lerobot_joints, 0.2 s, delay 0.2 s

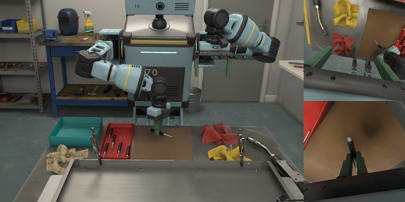R joints 113 11 -106 103 -93 75 -142, 403 7 49, 1 0 -100, -82 58 -1, 12. L joints 122 41 -68 103 -75 116 -113, 450 210 329, 0 0 -100, 0 -100 0, 110. Torso joints 445. Base. Camera 1607 13 659, -93 -3 -36, -3 100 1
{"right_j1.pos": 113.3, "right_j2.pos": 11.3, "right_j3.pos": -105.7, "right_j4.pos": 103.5, "right_j5.pos": -92.8, "right_j6.pos": 75.0, "right_j7.pos": -142.5, "right_grip.pos": 11, "left_j1.pos": 122.2, "left_j2.pos": 41.1, "left_j3.pos": -68.4, "left_j4.pos": 103.0, "left_j5.pos": -75.2, "left_j6.pos": 115.6, "left_j7.pos": -113.3, "left_grip.pos": 100, "t1.pos": 445.2, "forward.pos": 0.0, "left.pos": 0.0, "turn_left.pos": 0.0}

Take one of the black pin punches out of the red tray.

{"right_j1.pos": 112.9, "right_j2.pos": 11.5, "right_j3.pos": -105.1, "right_j4.pos": 103.4, "right_j5.pos": -93.0, "right_j6.pos": 75.4, "right_j7.pos": -100.6, "right_grip.pos": 0, "left_j1.pos": 122.2, "left_j2.pos": 41.1, "left_j3.pos": -68.4, "left_j4.pos": 103.0, "left_j5.pos": -75.2, "left_j6.pos": 115.6, "left_j7.pos": -113.3, "left_grip.pos": 100, "t1.pos": 445.3, "forward.pos": -0.1, "left.pos": -0.1, "turn_left.pos": 0.0}
